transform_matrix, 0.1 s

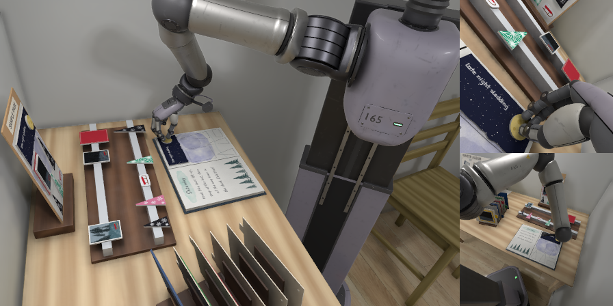R 28 -515 33, 0 0 -100, 67 -74 0, 3, tips 13 32 105, 20 47 105, 5 47 105, -8 34 55. Base. Camera 764 -127 623, -77 -20 -61, -33 94 11
matrix: 0.741 0.671 -0.002 0.028 0.671 -0.741 0.004 -0.515 0.001 -0.004 -1.000 0.033; gripper: 0.003; thumb: 0.013 0.032 0.105; index: 0.020 0.047 0.105; middle: 0.005 0.047 0.105; ring: -0.008 0.034 0.055
base: 0.000 0.000 0.000

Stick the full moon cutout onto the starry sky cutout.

matrix: 0.741 0.671 -0.002 0.029 0.671 -0.741 0.004 -0.515 0.001 -0.004 -1.000 0.032; gripper: 0.002; ring: -0.008 0.034 0.056
